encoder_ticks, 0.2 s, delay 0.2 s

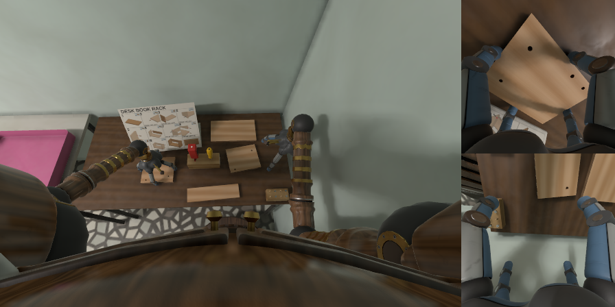R joints 3 -3 0 109 3 -103 35, 527 -249 227, 6 4 -100, 80 -60 2, 195, tips 0 -110 179, 109 0 179, 0 109 179, -109 0 179. L joints 77 46 -121 72 48 -56 24, 501 451 18, 0 0 -100, -100 -6 0, 153, tips 0 89 180, 101 1 180, 0 -83 179, -101 1 180. Torso joints 664. Base. Camera 96 3 1126, 42 1 -91, 2 -100 0
2079,2018,2048,3289,2077,874,2443,195,0,-110,179,109,0,179,0,109,179,-109,0,179,2929,2575,674,2870,2599,1414,2324,153,0,89,180,101,1,180,0,-83,179,-101,1,180,664,0,0,2048

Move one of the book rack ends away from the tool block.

2079,2018,2049,3290,2077,873,2443,195,0,-110,179,109,0,179,0,109,179,-109,0,179,2945,2588,670,2908,2594,1394,2337,138,0,59,179,49,0,181,0,-34,171,-49,0,181,664,0,0,2048
